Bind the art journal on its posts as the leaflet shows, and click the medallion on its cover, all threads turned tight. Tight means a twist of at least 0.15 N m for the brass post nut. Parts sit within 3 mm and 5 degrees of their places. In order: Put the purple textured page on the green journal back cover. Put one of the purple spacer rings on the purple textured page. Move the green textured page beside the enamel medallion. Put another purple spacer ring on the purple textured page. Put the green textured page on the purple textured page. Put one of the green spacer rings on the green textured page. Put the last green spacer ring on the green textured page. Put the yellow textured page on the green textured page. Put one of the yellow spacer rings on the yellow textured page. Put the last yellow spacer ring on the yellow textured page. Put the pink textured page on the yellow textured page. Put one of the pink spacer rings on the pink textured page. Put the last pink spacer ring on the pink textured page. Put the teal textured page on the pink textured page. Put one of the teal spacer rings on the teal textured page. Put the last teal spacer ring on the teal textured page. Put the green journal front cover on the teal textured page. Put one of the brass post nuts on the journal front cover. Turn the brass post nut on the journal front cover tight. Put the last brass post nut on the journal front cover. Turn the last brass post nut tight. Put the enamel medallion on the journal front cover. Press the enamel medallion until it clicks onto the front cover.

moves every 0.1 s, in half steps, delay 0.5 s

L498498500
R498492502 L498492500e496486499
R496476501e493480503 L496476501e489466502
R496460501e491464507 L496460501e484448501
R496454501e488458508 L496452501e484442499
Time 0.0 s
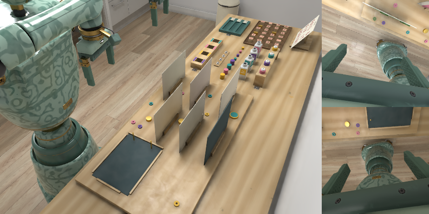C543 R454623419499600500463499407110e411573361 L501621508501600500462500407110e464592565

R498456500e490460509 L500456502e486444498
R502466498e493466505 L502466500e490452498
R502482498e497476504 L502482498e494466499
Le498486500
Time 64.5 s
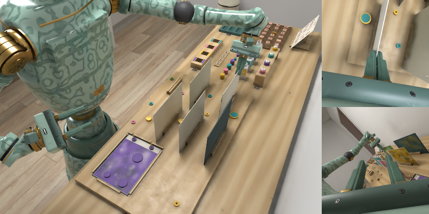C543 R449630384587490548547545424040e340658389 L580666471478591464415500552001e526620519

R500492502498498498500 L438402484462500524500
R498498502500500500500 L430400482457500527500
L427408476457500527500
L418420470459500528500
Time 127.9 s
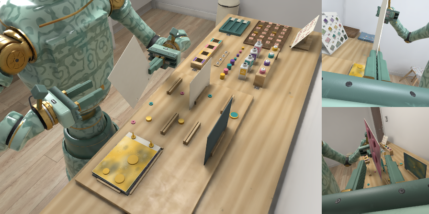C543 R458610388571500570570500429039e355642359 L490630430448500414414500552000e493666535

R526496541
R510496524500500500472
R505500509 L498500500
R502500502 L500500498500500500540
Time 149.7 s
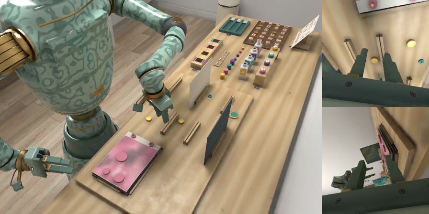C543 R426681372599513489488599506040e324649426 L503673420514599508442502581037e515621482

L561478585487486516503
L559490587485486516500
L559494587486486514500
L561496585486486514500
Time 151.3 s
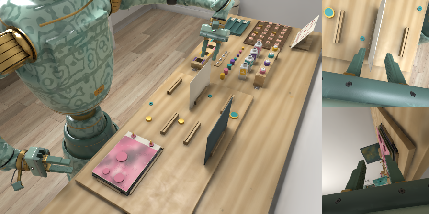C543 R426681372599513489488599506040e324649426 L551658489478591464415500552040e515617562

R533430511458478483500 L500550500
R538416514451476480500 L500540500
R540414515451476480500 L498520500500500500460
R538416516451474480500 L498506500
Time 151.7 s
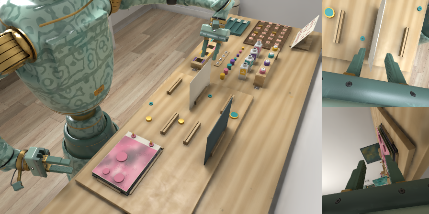C543 R426681372599512489488599506040e324649426 L551658489478591464415500552040e515617562

R536416516451474478500
R536418516451474478500
R536418518449474479500
R536418518451474480500
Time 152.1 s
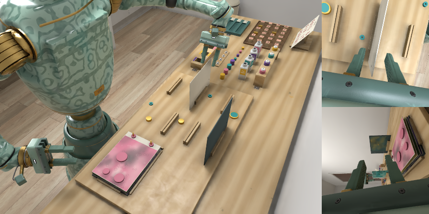C543 R433666375600499503502597475040e327652424 L551666489478591464415500553039e514620562

R536420516451474478500 L498496502502500502500
R534420516451476478500 L498482502
R534420518451476480500 L496462501
R534422518451474480500 L496444501
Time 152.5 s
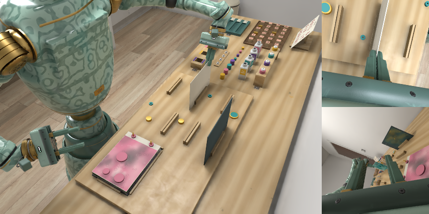C543 R441648379596488525525579443040e332658414 L551666488479591463415501552001e514620562

R534424516451474480500 L493436495497500504500
R534424514451476478500 L463448467484500512500
R531428511455478480500 L431466438468500521500
R517456507472486487500 L417474425461500526500
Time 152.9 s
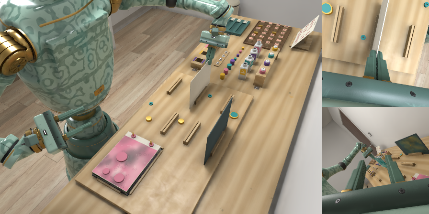C543 R449630383587487548548547426040e341662394 L551664488479591464415501552001e514620562

R504486503 L415474423459500526500
L415472423459500526500
L417470423462500524500
L419468424462500524500
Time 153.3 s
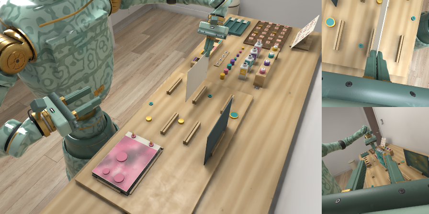C543 R457613387574497567567508427040e356656370 L545652483474586456415500552001e515616562

L421468424462500524500
L421466424464500522500
L421464424466498521500
L423464424466498521500
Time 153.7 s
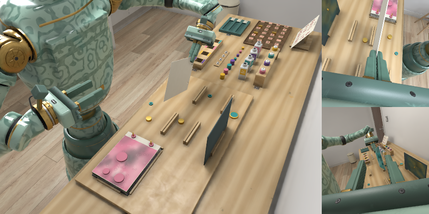C543 R458610388571500570570500429040e362652363 L527647466459563434415500552001e512621564

L425464427466500521500
L425464427466500521500e486566447
L430466432468498519500e483564444
L456478458480498513500e486542463
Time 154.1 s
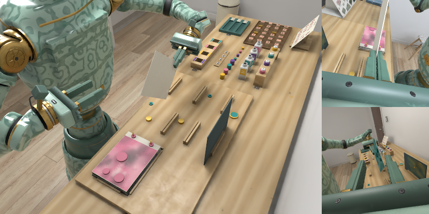C543 R458610388571499570570500429040e362652363 L510639449451536421415500553001e511630561

hold
hold
L500500500498500500500
hold
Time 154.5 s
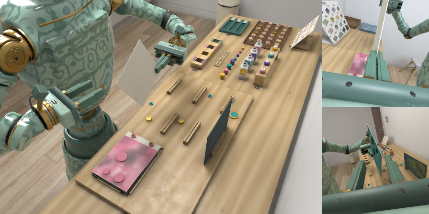C543 R458610388571499570570500429040e362652363 L494632433447508415415500553001e509643551

hold
R521494506500476500500 L500498502
R541492511500454500488
R546496526498464502500
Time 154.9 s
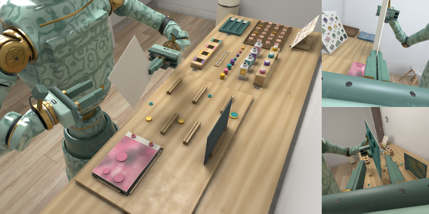C543 R458610388571499570570500429040e362652363 L490630430448501415415500552001e508648546

R538498541498486500500
R518498535500496500500
R507498519500500500472
R503500507
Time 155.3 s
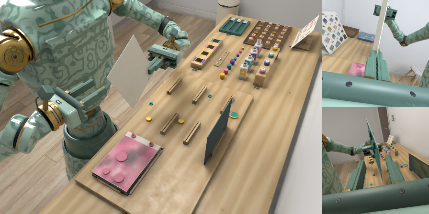C543 R461609389562499579579500438040e366651360 L490630430448500415415500552001e508649546

hold
hold
L498500500500500500539
hold
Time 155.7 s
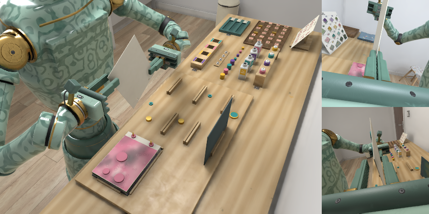C543 R468608395552500586586500448001e380649356 L490630430448500415415500552001e508649546

hold
L500498500
R498504500504502503500 L501500504502498500500
R486528489521512510500 L514506525509500495500
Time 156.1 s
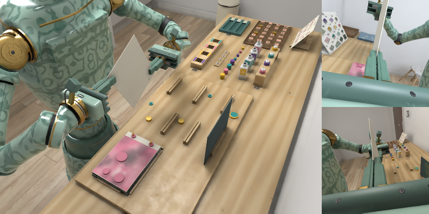C543 R468608395552500585585500448000e380649356 L490630430447500415415500553001e507649546

R471556479537524518500 L521512542518500487500
R463568476543530521500 L508518524532500479500
R462570475545530522500 L489528494543502473500
R464574472547530522500 L483534479547502471500
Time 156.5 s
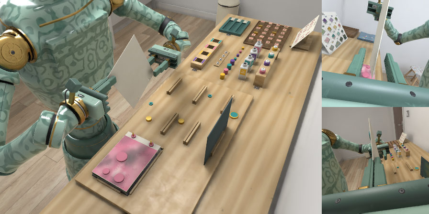C543 R468609395553500585585501447000e379649356 L491630430448501415415500552040e507649546

R466574470545530524500 L484534475547500471500
R464572472545530524500 L485536471548500469500
R464574472545530522500 L486538465548500469500
R464576472545530522500 L485540459548498469500
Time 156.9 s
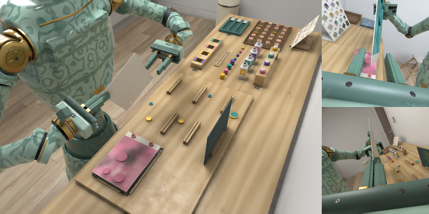C543 R462621391568487572573527437000e364656366 L493634435449522417415500552040e511640551

R464578470545528524500 L483542455548498469500
R462578471545528524500 L484542451548500469500
R464578472545530522500e477494579 L482542448547500471500
R470582475545530522500e486498573 L482542448547500471500
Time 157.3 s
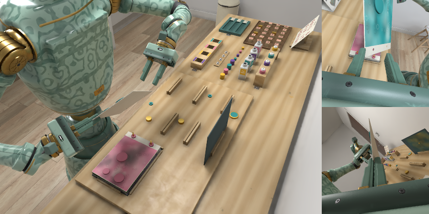C543 R455637384585479548550561438000e345661387 L489642428458560432415500553040e522627538

R477586478545530524500e487492553 L484542449548500469500
R487590482545530524500 L482540448548500469500
R494586485541528521500 L482538448545500471500
R497554491524516514500 L482538448545500471500
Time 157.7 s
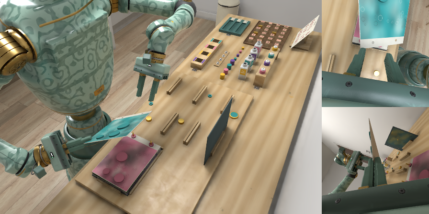C543 R447655377597484520524587456000e335660405 L486652418475588460415500552040e526615510

R498518498507504505500 L484534453543500473500
L487518469525502482500
L491506490507502495500
R501496504500500500500
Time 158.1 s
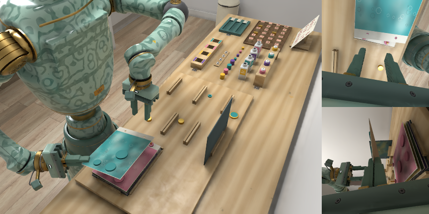C543 R443677371600501491499599490000e332659419 L482663405500600500415500552040e510601471

hold
R502498502
R506500513
R514500527
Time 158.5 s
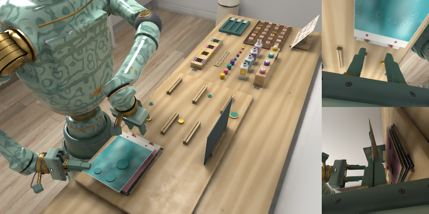C543 R442680370599503489496600493000e332658419 L480667397513597521415500552040e492602455

R517502533
R515502531
R509504520
R503506509
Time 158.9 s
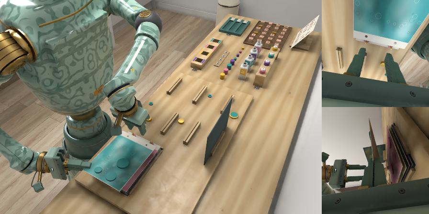C543 R443679371599503489496600493000e332658419 L480667398513597521415500552040e492602455

R500508502
R500510500
R500510500
R500508502
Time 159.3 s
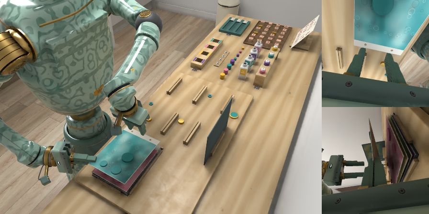C543 R446680378599503489496600493000e333659422 L480667398513597521415500552040e492602455

R500506502
hold
R500502500498500502500
L500498500
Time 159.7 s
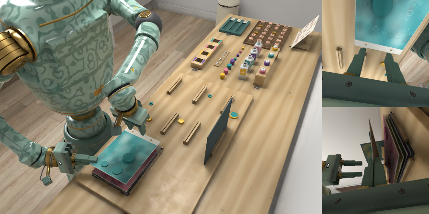C543 R446682378599503489496600493000e334660424 L480667398513597521415500552040e492602455

hold
R500500500
R500492500
R500484502
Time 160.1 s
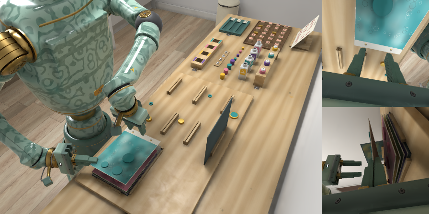C543 R446683378599502489497600494000e335661425 L480667398513597521415500552040e492602455

R500478502
R500478500
R500486500
R498494500
R492498488
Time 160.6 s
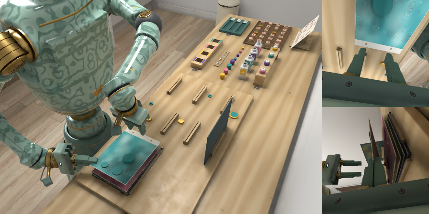C543 R446682378599503489497600493000e334660424 L480667398513597521415500552040e492602455

R486498475
R483498471
R481500470e492494485
R487500482
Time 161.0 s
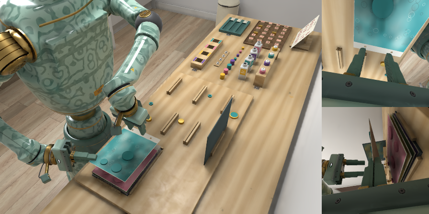C543 R446679378599503489496600493000e333659423 L480667398513597521415500552040e492602455

hold
hold
hold
hold
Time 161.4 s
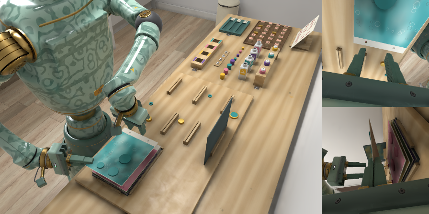C543 R443678373599503489496600493000e331658420 L480667398513597521415500552040e492602455

R508502513
R516506525
R519506530500502500500
R518506527
R509506518
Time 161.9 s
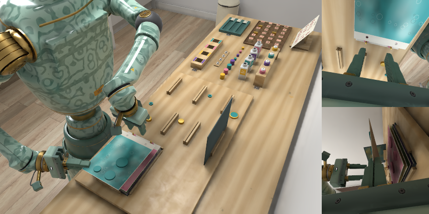C543 R442679371599503489496600493000e331657419 L480667398513597521415500552040e492602455

R503508507
R500508502
R500506500
R500504500
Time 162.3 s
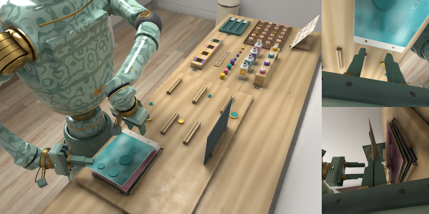C543 R445680375599503488496600493000e333659422 L480667398513597521415500552040e492602455

R500504500
hold
R500502500
hold
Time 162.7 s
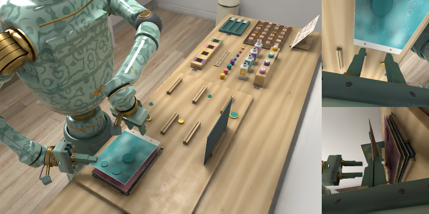C543 R446682378599503488496600493000e334660424 L480667398513597521415500552040e492602455

hold
R500498502
hold
R498500502
